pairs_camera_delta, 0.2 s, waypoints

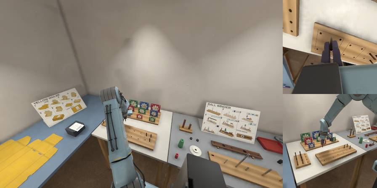R -166 240 951, -3 77 64, 98 -9 16, 6. Base. Camera 816, 0 -87 -50

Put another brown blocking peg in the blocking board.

position x=+40 y=+16 z=-29 rotation rx=-0.2 ry=+0.1 rz=+0.0 grip=-6 | base forward=+0 left=+0 turn_left=+0.0
